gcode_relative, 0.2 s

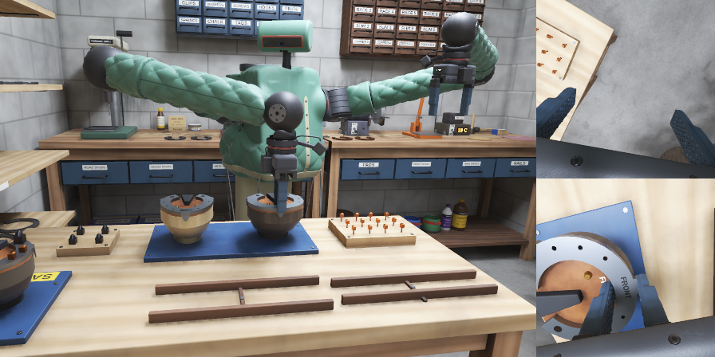R 742 -370 935, 0 0 -100, 96 -28 0, 27. L 734 147 1141, 0 0 -100, 0 100 0, 110. Base. Camera 1479 -758 1198, -87 42 -24, 43 90 2

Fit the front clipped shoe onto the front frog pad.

T1 G91 G1 X-0.4 Y0.5 Z-0.9 A0.0 B-0.2 C0.0 S39.2
